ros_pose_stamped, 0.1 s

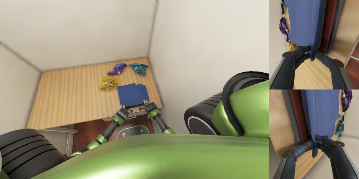R 381 -179 881, 74 0 -67, 67 0 74, 1, tips 0 -8 142, 12 9 146, -12 10 148. L 378 42 880, 74 0 -67, -67 0 -74, 1, tips 0 4 142, 12 -13 147, -12 -15 147. Base. Head -12 64. Camera 92 -13 1822, 43 -9 -90, -21 -98 0
right_pose: {position: {x: 0.3815, y: -0.1785, z: 0.8807}, orientation: {x: 0.646, y: 0.646, z: 0.289, w: 0.286}}
right_gripper: {position: 0.0008}
right_thumb: {thumb_x: 0.0000, thumb_y: -0.0084, thumb_z: 0.1422}
right_index: {index_x: 0.0115, index_y: 0.0095, index_z: 0.1457}
right_middle: {middle_x: -0.0115, middle_y: 0.0095, middle_z: 0.1477}
left_pose: {position: {x: 0.3781, y: 0.0423, z: 0.8802}, orientation: {x: -0.648, y: 0.644, z: -0.287, w: 0.289}}
left_gripper: {position: 0.0010}
left_thumb: {thumb_x: 0.0000, thumb_y: 0.0040, thumb_z: 0.1420}
left_index: {index_x: 0.0115, index_y: -0.0134, index_z: 0.1466}
left_middle: {middle_x: -0.0115, middle_y: -0.0149, middle_z: 0.1466}
base: {forward: 0.0000, left: 0.0000, turn_left: 0.000}
head: {pan: -0.211, tilt: 1.116}

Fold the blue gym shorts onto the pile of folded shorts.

right_pose: {position: {x: 0.3779, y: -0.1788, z: 0.8803}, orientation: {x: 0.646, y: 0.646, z: 0.289, w: 0.287}}
right_gripper: {position: 0.0000}
right_thumb: {thumb_x: 0.0000, thumb_y: 0.0155, thumb_z: 0.1285}
right_index: {index_x: 0.0115, index_y: -0.0111, index_z: 0.1349}
right_middle: {middle_x: -0.0115, middle_y: -0.0167, middle_z: 0.1336}
left_pose: {position: {x: 0.3742, y: 0.0428, z: 0.8799}, orientation: {x: -0.647, y: 0.645, z: -0.286, w: 0.288}}
left_gripper: {position: 0.0000}
left_thumb: {thumb_x: 0.0000, thumb_y: -0.0183, thumb_z: 0.1280}
left_index: {index_x: 0.0115, index_y: 0.0104, index_z: 0.1349}
left_middle: {middle_x: -0.0115, middle_y: 0.0083, middle_z: 0.1360}
